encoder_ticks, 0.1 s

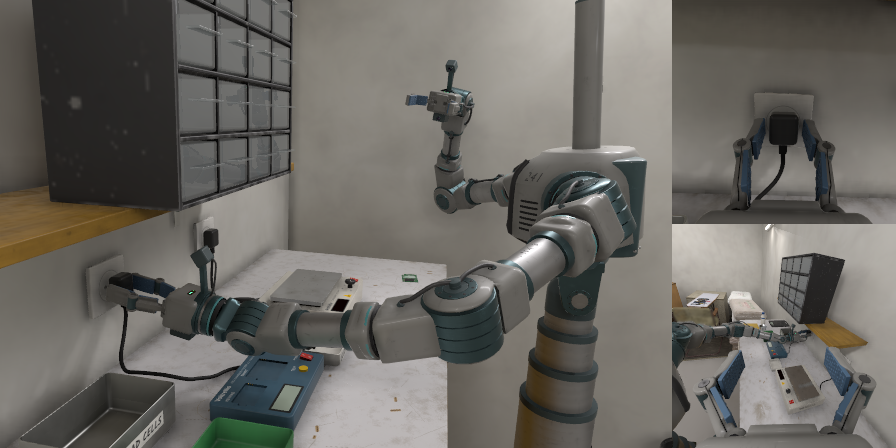R joints 67 46 -2 133 -73 66 4, 346 -126 464, 31 95 -7, 94 -30 17, 96. L joints 66 53 -72 67 -72 -27 -32, 771 451 149, 98 2 19, 2 -100 0, 48. Torso joints 279. Camera 280 1115 430, 22 -95 -21, -97 -23 3
2814,2572,2025,3562,1213,2800,2088,96,2804,2649,1232,2816,1230,1740,1685,48,279

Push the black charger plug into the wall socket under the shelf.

2814,2572,2025,3562,1213,2800,2088,96,2804,2649,1233,2817,1232,1740,1682,8,279
